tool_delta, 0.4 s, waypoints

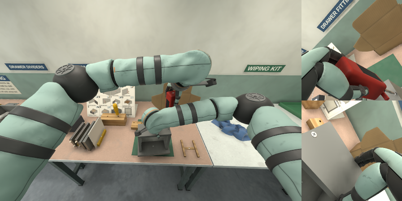R 28 439 345, 21 98 1, -9 1 100, 74, tips 9 -3 105, 17 84 105, 2 84 105. L 90 255 349, -2 100 1, 25 1 -97, 35, tips 16 -14 104, 17 -62 105, 4 -62 105. Base. Camera 631, 0 59 81, 100 0 0

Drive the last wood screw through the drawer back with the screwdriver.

R503500507500500499485t507551492i500465499m501480499 L500498511500500501483t503454478i500532487m500517494 B500500500
